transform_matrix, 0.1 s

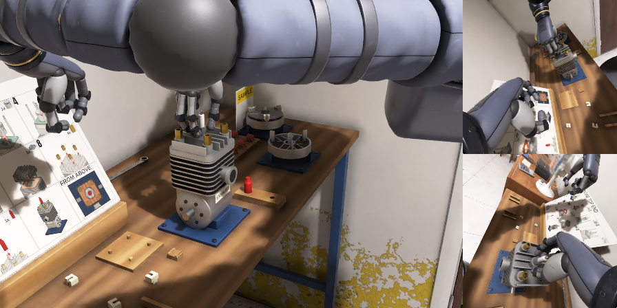R 466 -27 1015, -1 -1 -100, 57 82 -2, 23, tips 15 27 125, 23 66 125, 6 65 125, -10 41 66, -22 39 60. L 599 210 1093, 0 0 -100, -2 100 0, 12, tips 17 -28 106, 17 -67 108, 7 -43 74, -10 -40 66, -22 -39 59. Base. Camera 176 841 1380, 24 -88 -42, -97 -25 -1
right matrix: -0.824 0.566 -0.012 0.466 0.566 0.824 -0.010 -0.027 0.004 -0.015 -1.000 1.015; gripper: 0.023; thumb: 0.015 0.027 0.125; index: 0.023 0.066 0.125; middle: 0.006 0.065 0.125; ring: -0.010 0.041 0.066; little: -0.022 0.039 0.060
left matrix: -1.000 -0.023 0.002 0.599 -0.023 1.000 0.000 0.210 -0.002 0.000 -1.000 1.093; gripper: 0.012; thumb: 0.017 -0.028 0.106; index: 0.017 -0.067 0.108; middle: 0.007 -0.043 0.074; ring: -0.010 -0.040 0.066; little: -0.022 -0.039 0.059
base: 0.000 0.000 0.000

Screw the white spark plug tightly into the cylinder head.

right matrix: -0.914 0.406 -0.003 0.469 0.406 0.914 -0.008 -0.025 0.000 -0.008 -1.000 1.016; gripper: 0.024; thumb: 0.015 0.028 0.125; middle: 0.006 0.066 0.125; little: -0.021 0.040 0.060
left matrix: -1.000 -0.023 0.001 0.599 -0.023 1.000 0.000 0.211 -0.001 -0.001 -1.000 1.093; gripper: 0.013; index: 0.017 -0.067 0.107; little: -0.021 -0.039 0.059
